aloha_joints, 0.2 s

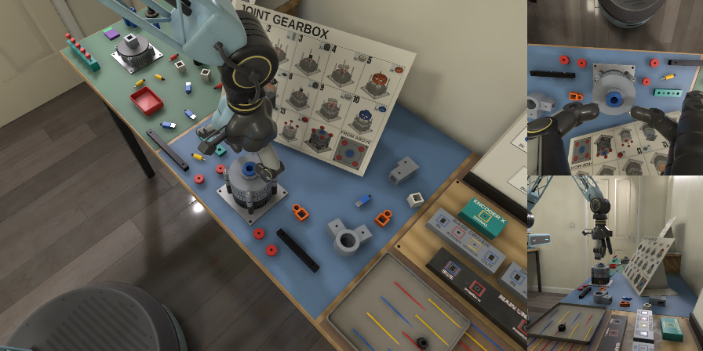R joints 17 35 -10 108 12 39 -113, 632 -258 146, 0 4 -100, 21 98 4, 47, tips 0 -36 158, 30 119 162, 0 34 160, -30 125 157. Torso joints 535. Camera 331 -525 746, 41 31 -86, 58 -82 -2
[0.303, 0.604, -0.173, 1.888, 0.209, 0.683, -1.975, 0.31, 0.000, -0.036, 0.158, 0.030, 0.119, 0.162, 0.000, 0.034, 0.160, -0.030, 0.125, 0.157, 0.535]

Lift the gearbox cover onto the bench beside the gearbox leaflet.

[0.309, 0.623, -0.167, 1.888, 0.212, 0.663, -1.978, 0.32, 0.000, -0.037, 0.158, 0.030, 0.124, 0.156, 0.000, 0.035, 0.160, -0.030, 0.125, 0.157, 0.535]
